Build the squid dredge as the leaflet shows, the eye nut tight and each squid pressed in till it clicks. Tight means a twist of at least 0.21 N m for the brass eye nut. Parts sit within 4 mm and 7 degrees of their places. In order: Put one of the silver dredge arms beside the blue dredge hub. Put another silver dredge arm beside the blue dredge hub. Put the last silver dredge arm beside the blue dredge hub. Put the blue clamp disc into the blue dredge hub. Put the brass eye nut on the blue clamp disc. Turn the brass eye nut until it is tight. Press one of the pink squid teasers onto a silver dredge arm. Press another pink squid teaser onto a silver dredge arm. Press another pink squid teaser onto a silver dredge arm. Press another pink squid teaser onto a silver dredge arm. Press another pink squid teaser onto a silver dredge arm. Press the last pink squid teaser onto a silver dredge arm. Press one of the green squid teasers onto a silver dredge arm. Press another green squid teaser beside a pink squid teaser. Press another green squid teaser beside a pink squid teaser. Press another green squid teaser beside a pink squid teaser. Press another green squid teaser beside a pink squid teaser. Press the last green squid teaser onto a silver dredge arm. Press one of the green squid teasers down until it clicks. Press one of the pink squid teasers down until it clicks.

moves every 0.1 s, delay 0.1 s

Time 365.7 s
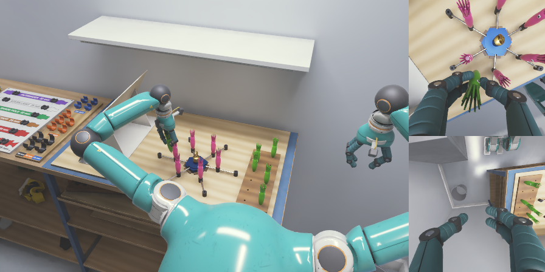C538 R616664429505599514408500538031t500475645i512524647m488523647e650647370 L464708510507599511561504421009t500512644i512487646m488485646e406667455

L477517535496504508500
L487514527497504507500
L495514516498503505500
L499509507
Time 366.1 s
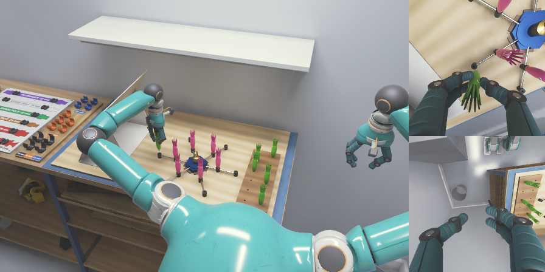C538 R616665429506599514408500539031t500475645i512524647m488523647e650647370 L453716524498600505557505418009t500512644i512487646m488485646e410670461

Lt500466477m500531483
hold
L500499500
hold
hold
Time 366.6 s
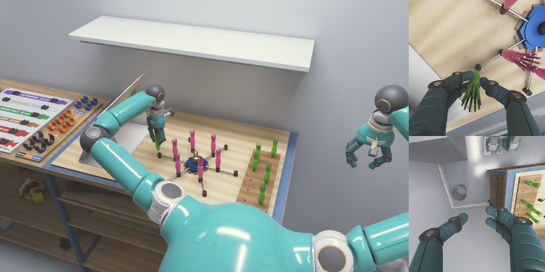C538 R616664429506599514408500539031t500475645i512524647m488523647e650647370 L452719526496600504556506417009t500512644i512487646m488485646e411670463

hold
L502502499499500500500
L503504499
L502504499499500500500
L501503500
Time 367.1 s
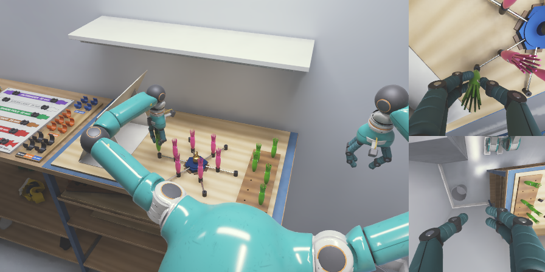C538 R616665429506599514408500539031t500475645i512524647m488523647e650647370 L453720526496600503556505417009t500512644i512487646m488485646e411671464

L500503500
L500504500
L500505500
L500506500
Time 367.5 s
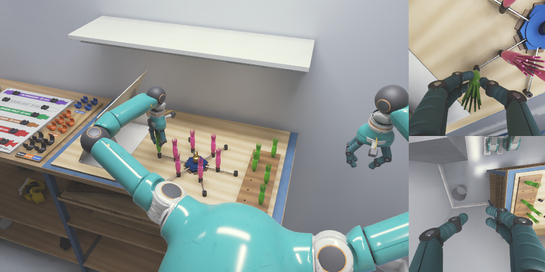C538 R616664429506599514408500539031t500475645i512524647m488523647e650647370 L453721526496600503556505417009t500512644i512487646m488485646e412671464

L500504500
L500502500
hold
hold
hold
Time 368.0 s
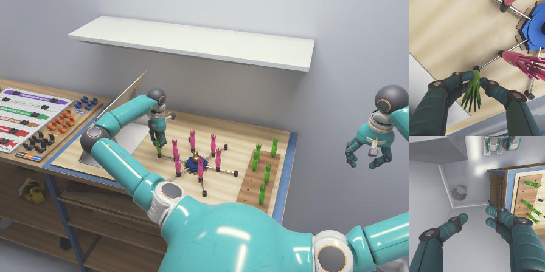C538 R616664429506599514408500539031t500475645i512524647m488523647e650647370 L453723526496600503556505417009t500512644i512487646m488485646e411671464

L500501500t500466478m500532482
L500504499
L500506499
L500506500
L500507500
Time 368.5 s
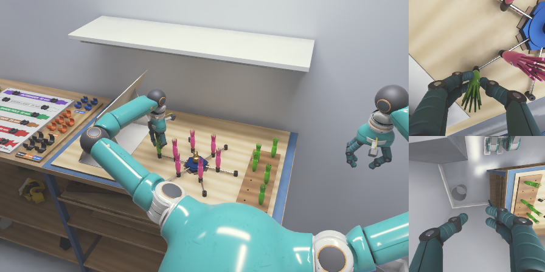C538 R616664429506599514408500539031t500475645i512524647m488523647e650647370 L453724525496600503556505417009t500512644i512487646m488485646e411671463

L500509500
L499512500
L499514500
L499515500498500500500t500465475m500529485
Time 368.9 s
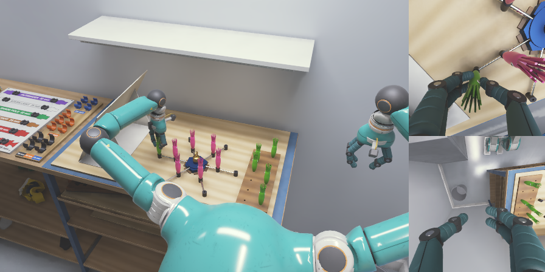C538 R616664428506599514408500538031t500475645i512524647m488523647e650647370 L453724525496600504556506417009t500512644i512487645m488485645e411671463

L499517500
L499518500
L499501502499500500500
L499501501
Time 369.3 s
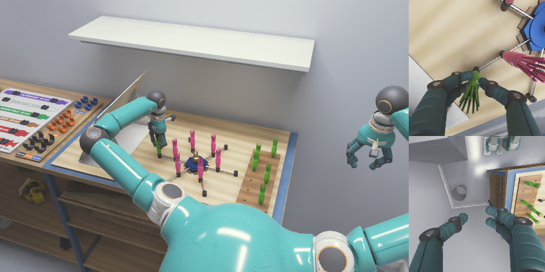C538 R616665428505599514408499538031t500475645i512524647m488523647e650647370 L453725525496600504556506417009t500511643i512486645m488484645e411671463

hold
hold
hold
L500502501
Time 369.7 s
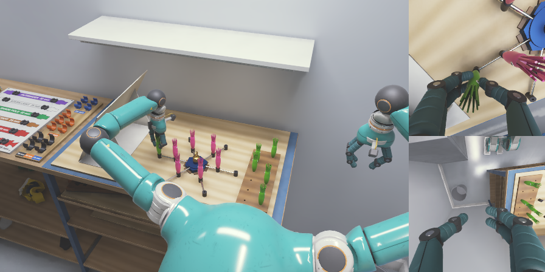C538 R616664429506599514408500539031t500475645i512524647m488523647e650647370 L453724525496600504556505417009t500511643i512486645m488484645e411671463

L500502500499500500500t500478488i500519492m500519492
Lt500496498i500504499m500504499
L500501500t500501500i500499500m500499500
Lt500502500i500498500m500498500
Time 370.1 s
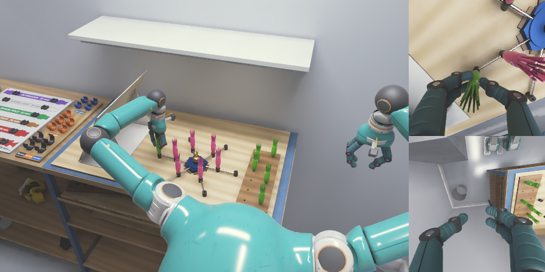C538 R616664429506599514408500538031t500475645i512524647m488523647e650647370 L453724525496600503556505417011t500512643i512485646m488483646e411671463

Lt500502500i500497500m500497500
Lt500503500i500496500m500496500
Lt500503500i500496500
hold
L500495500t500508501i500494500m500494500
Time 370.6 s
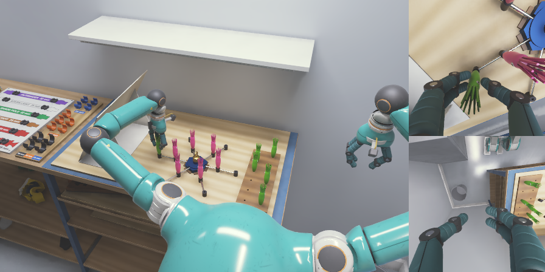C538 R616664429506599514408500539031t500475645i512524647m488523647e650647370 L453725525496600503556504417019t500516643i512481646m488479646e411671464

L500485500t500512502i500491501m500493501
L500472500t500512502m500493501
L500461500i500494501
L508459501t500504500i500497500
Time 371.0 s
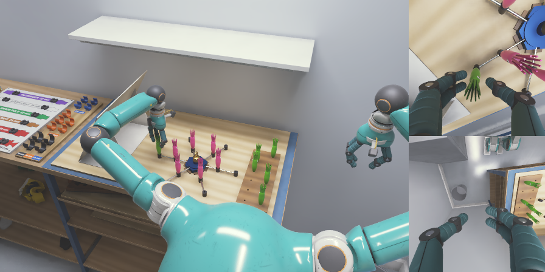C538 R616664429506599514408500539031t500475645i512524647m488523647e650647370 L453718525497600503556504417036t500526645i512473646m488473647e412671464

L527469502499499500500t500502500
L544482501
L554493496499498500500e526500525
L558499490499498499500e527499523
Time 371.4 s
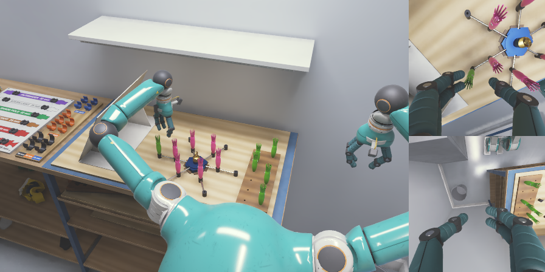C538 R616664429506599514408500539031t500475645i512524647m488523647e650647370 L464704526497600502556504417042t500530645i512471646m488471647e419670471

L558500485499498499500e527500521
L557501482499498499500e529499520
L557501481500498499500
L557502480500498499500
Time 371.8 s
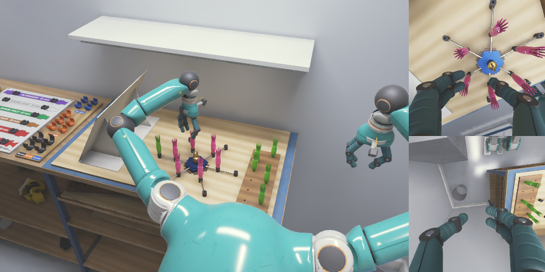C538 R616664429506599514408500539031t500475645i512524647m488523647e650647370 L489704520497600501559502419043t500530645i512471646m488471647e431670481

L557501480499498499500e535497516
L557502480499498499500e539490513
L556502480500498499500e540491511
L556503479500498499500e542495510
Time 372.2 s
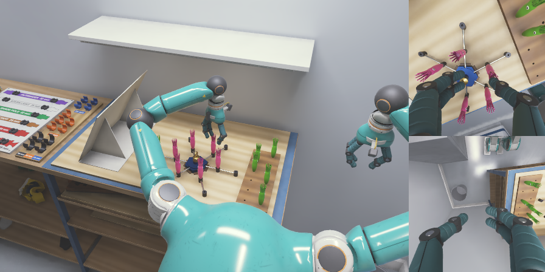C538 R616665429506599514408500539031t500475645i512524647m488523647e650647370 L514705511498600500562501421043t500530645i512471646m488471647e447668488

L556504480499498498500
L553505482499498498500
L547507486500498499500
L539510491500498499500
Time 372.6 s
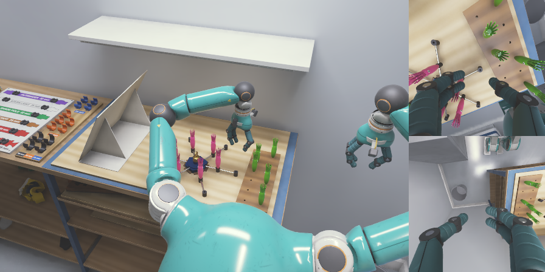C538 R616664429506599514408500539031t500475645i512524647m488523647e650647370 L538706502500600499564500423043t500530645i512471646m488471647e467667492

L529511496500498499500
L519509499
L509504500
hold
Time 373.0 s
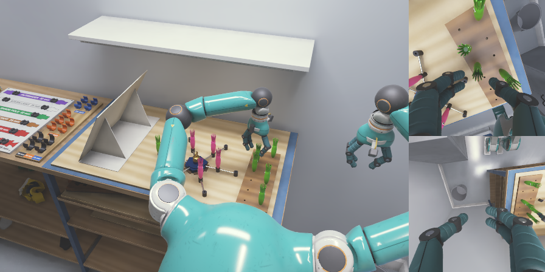C538 R616665429506599514408500539031t500475645i512524647m488523647e650647370 L552710500500600500566500425043t500530645i512471646m488471647e479668493

hold
L500507499t500498500i500502500m500503500
L500516498t500495500i500505500m500505500
L500525499m500505500
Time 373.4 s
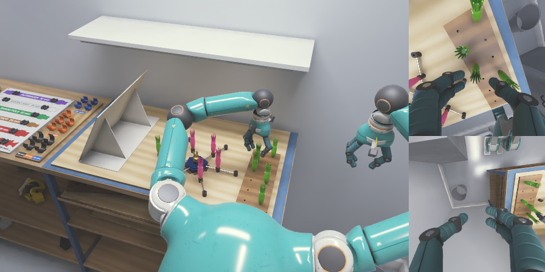C538 R616664429506599514408500538031t500475645i512524647m488523647e650647370 L552712500500600500566500425042t500530645i512471646m488471647e479669493

L500529500t500495500i500505500m500505500
L500527500t500495500i500505500m500505500
L500520500t500495500i500505500m500505500
L500510500t500495500i500505500m500505500
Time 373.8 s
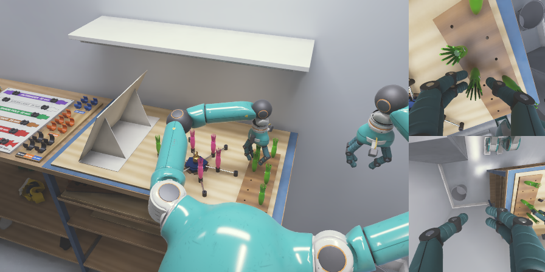C538 R616665429506599514408500539031t500475645i512524647m488523647e650647370 L552723499500600500566500425030t500524645i512476646m488477647e478675494

Lt500495500i500505500m500505500
Lt500495500i500505500m500505500
L500500500t500495500i500505500m500505500
Lt500495500i500505500m500505500
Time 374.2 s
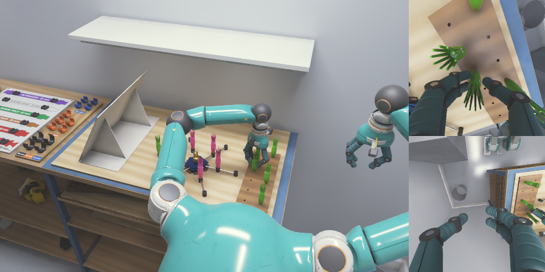C538 R616664429506599514408500539031t500475645i512524647m488523647e650647370 L552726499500600500566499425019t500518645i512482646m488483647e478676495

Lt500500501i500505500m500506500
Lt500493497i500505498m500506498
Lt500477488i500517493m500517492
Lt500463476i500526486m500527485
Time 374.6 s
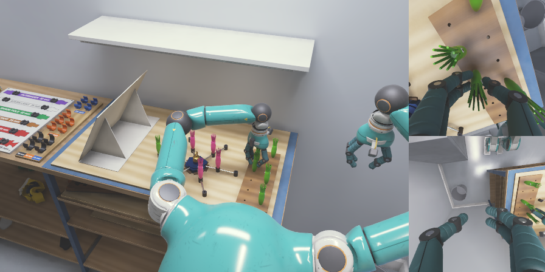C538 R616664429506599514408500539031t500475645i512524647m488523647e650647370 L552725499500600500566499425014t500517646i512486647m488486647e478676495

Lt500462474i500529484m500530483
L500498500i500530483m500531482
L500491500
L499481499e500488498
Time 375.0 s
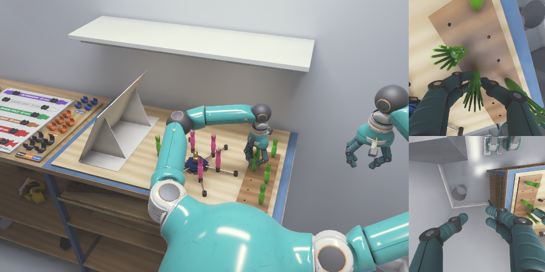C538 R616664429506599514408500539031t500475645i512524647m488523647e650647370 L552725500500600500566500425009t500513644i512486646m488487646e478676495

L494473498e497484497
L486469497501500500500e487482496
L470472493501501499500
L455477489501501499500
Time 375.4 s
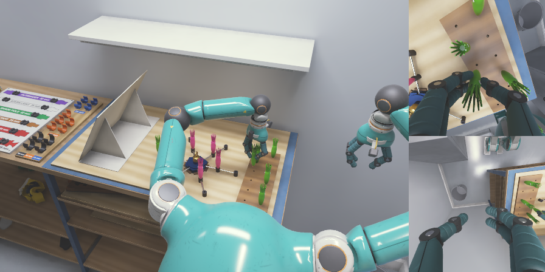C538 R616665429506599514408500539031t500475645i512524647m488523647e650647370 L549715499500600500566500425009t500513644i512486646m488487646e475670493

R499499500 L447478487502502498500
L445483488501502498500
L444485493501502499500
L443487499502502499500
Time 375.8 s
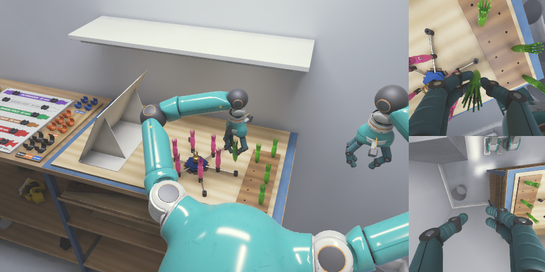C538 R616665429505599514408500538031t500475645i512524647m488523647e650647370 L528706494504600503564500423009t500513644i512486646m488487646e453666490

L442490505502502499500e443498473
L442494508502502499500
L444499500502503499500
L446505488502503499500
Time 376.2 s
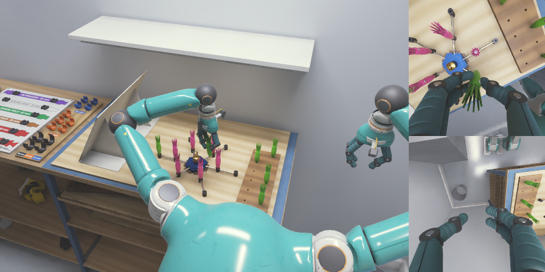C538 R616664429506599514408500538031t500475645i512524647m488523647e650647370 L502701495506600507562501421009t500513644i512486646m488487646e429666478

L451510475501502499500
L455514467500502501500
L455517470499502503500
L454519479498501505500
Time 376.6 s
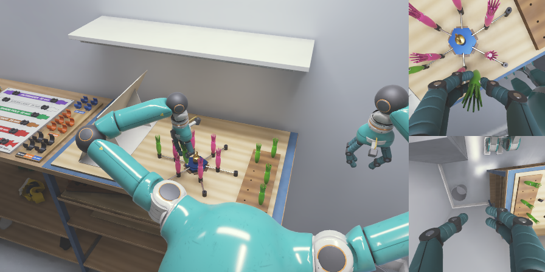C538 R616665429505599514408500538031t500475645i512524647m488523647e650647370 L481705486507599509558503419009t500513644i512486646m488487646e408666457

L458520495497501506500e484502465
L466520507497501506500t500465477i500531483
L478520511497500505500
L489518508
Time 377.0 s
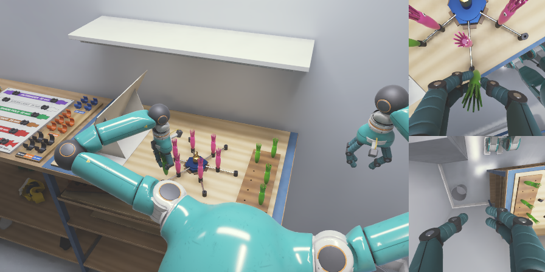C538 R616665429506599514408500538031t500475645i512524647m488523647e650647370 L463714482500600505557504418009t500513644i512486646m488487646e400666440

L496510504
L499503501
hold
hold
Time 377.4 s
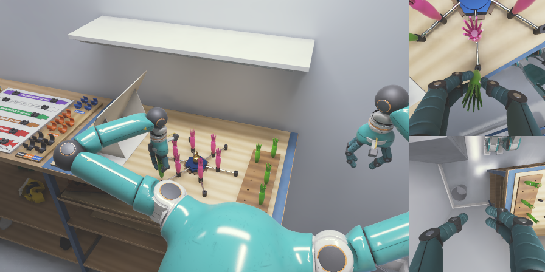C538 R616665429506599514408500539031t500475645i512524647m488523647e650647370 L460719484498600503557504418009t500513644i512486646m488487646e400666439

hold
L501502499500500501500
L502504498
L502504499499500500500
hold
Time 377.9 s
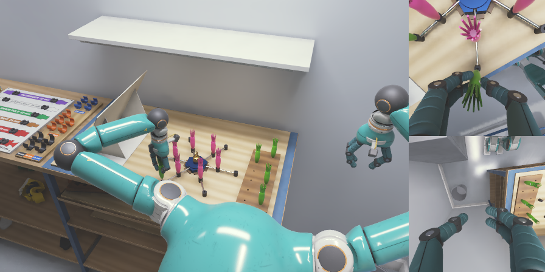C538 R616665429506599514408500539031t500475645i512524647m488523647e650647370 L460720483497600504557505418009t500513644i512486646m488487646e400666440

L500503500
L500505500
L500505500
L500505500
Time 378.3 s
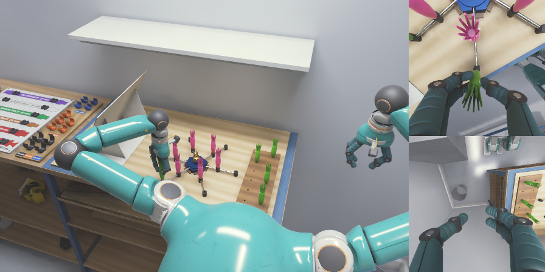C538 R616665429506599514408500538031t500475645i512524647m488523647e650647370 L460722483497600503557504418009t500513644i512486646m488487646e400666440

L500504500
hold
hold
hold
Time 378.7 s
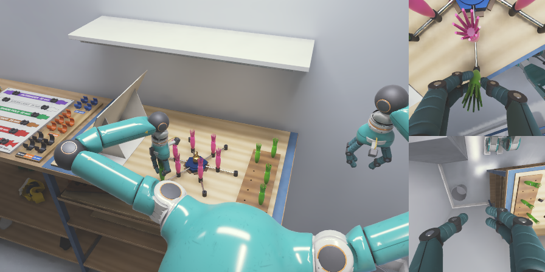C538 R616665429506599514408500539031t500475645i512524647m488523647e650647370 L460723483497600503557504418009t500513644i512486646m488487646e400666440

L501499499
L501500498
L501502499
L501504500
L500505500
